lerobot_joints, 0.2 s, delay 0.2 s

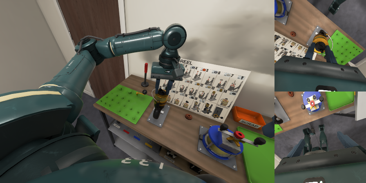R joints 131 45 -95 119 -52 98 -105, 317 -154 317, 0 0 -100, 0 -100 0, 110. L joints 99 42 -81 109 101 -102 -84, 416 155 219, 0 0 -100, -46 89 0, 34. Torso joints 334. Base. Head 37 40. Camera 97 51 484, 61 46 -64, 60 -80 0
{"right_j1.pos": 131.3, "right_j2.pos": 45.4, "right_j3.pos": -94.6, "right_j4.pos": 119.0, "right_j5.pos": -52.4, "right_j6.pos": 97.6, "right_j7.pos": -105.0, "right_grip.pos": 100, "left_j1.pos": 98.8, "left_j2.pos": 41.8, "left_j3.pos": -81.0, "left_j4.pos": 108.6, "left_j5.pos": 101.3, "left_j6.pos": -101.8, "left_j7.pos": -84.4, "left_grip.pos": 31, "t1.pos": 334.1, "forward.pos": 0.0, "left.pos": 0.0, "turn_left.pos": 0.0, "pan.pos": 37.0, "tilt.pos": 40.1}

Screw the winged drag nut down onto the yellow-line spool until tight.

{"right_j1.pos": 131.3, "right_j2.pos": 45.4, "right_j3.pos": -94.6, "right_j4.pos": 119.0, "right_j5.pos": -52.4, "right_j6.pos": 97.6, "right_j7.pos": -105.0, "right_grip.pos": 100, "left_j1.pos": 98.8, "left_j2.pos": 41.8, "left_j3.pos": -80.9, "left_j4.pos": 108.6, "left_j5.pos": 101.3, "left_j6.pos": -101.8, "left_j7.pos": -85.6, "left_grip.pos": 45, "t1.pos": 334.1, "forward.pos": -0.1, "left.pos": 0.2, "turn_left.pos": 0.0, "pan.pos": 36.9, "tilt.pos": 40.1}
